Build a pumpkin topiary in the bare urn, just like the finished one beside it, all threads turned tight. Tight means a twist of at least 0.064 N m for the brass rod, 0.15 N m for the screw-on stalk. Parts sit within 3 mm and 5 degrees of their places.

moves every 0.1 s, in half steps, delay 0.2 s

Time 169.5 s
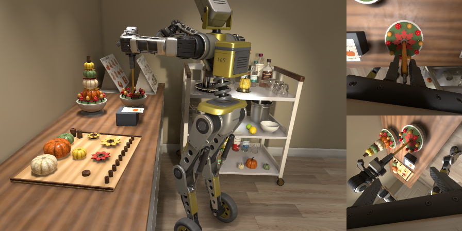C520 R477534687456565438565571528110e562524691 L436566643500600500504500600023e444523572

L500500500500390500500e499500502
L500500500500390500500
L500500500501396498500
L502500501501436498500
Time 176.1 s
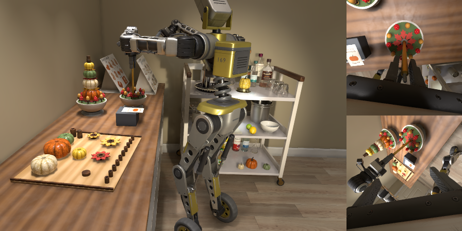C520 R477534687456565438565571528110e562524691 L436566643500600500514500599022e444523572

L500500500498390499500
L500500500500390500500
L500500500500390500500
L500500500500398500500e498500499
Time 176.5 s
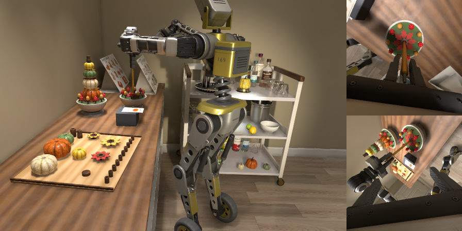C520 R477534687456565438565571528110e562524691 L436566643500600500436500577022e444524572

L500500500500436500500
L500500500500478500500
hold
L500500500500500500487
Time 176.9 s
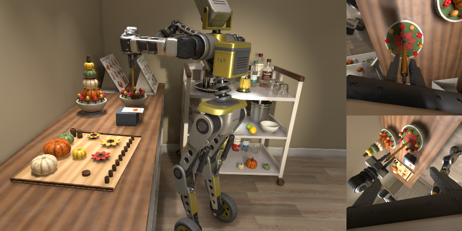C520 R477535687456565438565571528110e562525691 L436566643500600500407500537022e444524572

hold
hold
hold
L500500500500508500497
L500500500500546500506
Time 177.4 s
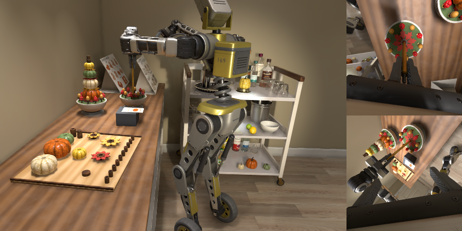C520 R477534687456565438565571528110e562525691 L436566643500600500407500537012e444524572

L500500500500588500500
L500500500500606500500
L502500501500610500500e498494499
L502500501500610500500
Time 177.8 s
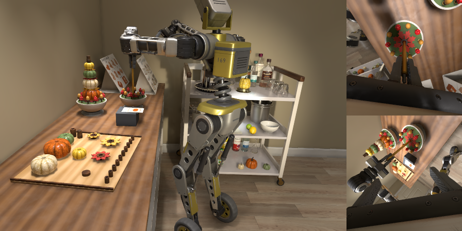C520 R477534687456565438565571528110e562525691 L436566643500600500432500574012e444524572

L501500498500610500500
L501500498500612500500
Re500502500 L501500498500612500500e499494497
L501500498500610500500
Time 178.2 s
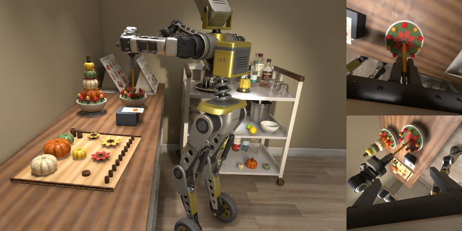C520 R477535687456565438565571528110e562524691 L436566643500600500509500600012e444523572

L501500498500610500500
L501500498500610500500
L501500498500610500500
Re499500502 L501500498500610500500e498494496
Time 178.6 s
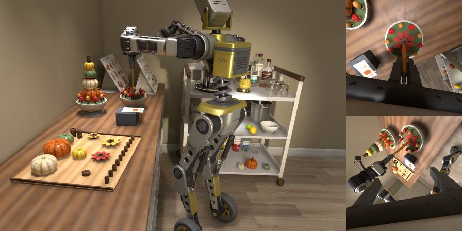C520 R477535687456565438565571528110e562525691 L436566643500600500580500560012e444523572

L501500498500610500500
L499500497500610500500
L499500497500610500500
L499500497500610500500
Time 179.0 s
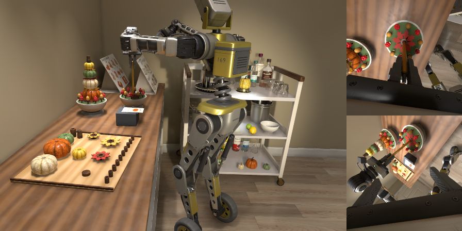C520 R477534687456565438565571528110e562524691 L436566643500600500598500481012e444522572

L499500497500612500500e499496497
L499500497500612500500
L499500497500610500500
L498502499500610500500
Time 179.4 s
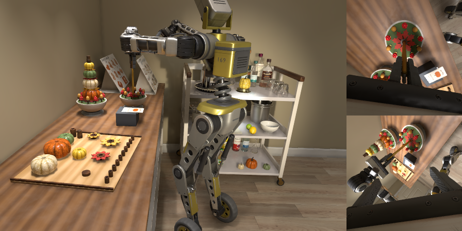C520 R477534687456565438565571528110e562524691 L436566643500600500551500414012e444522572

Re502500501 L498502499500610500500e499494497
Re494504499 L498502499500610500500
L498502499500610500500
L498502499500610500500
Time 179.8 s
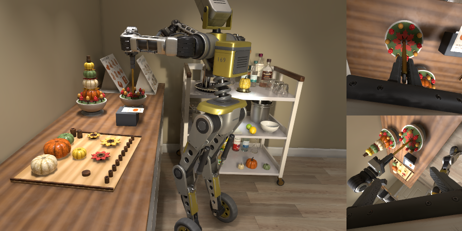C520 R477535687456565438565571528110e562525691 L436566643500600500470500405012e444521572

L498502499500602500500
L500502500500564500500
L500502500500522500510
hold
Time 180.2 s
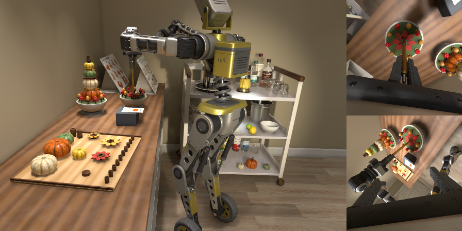C520 R477534687456565438565571528110e562525691 L436566643500600500412500452012e444522572

hold
hold
L500498500500454500500
L500498500500408500500e500494500
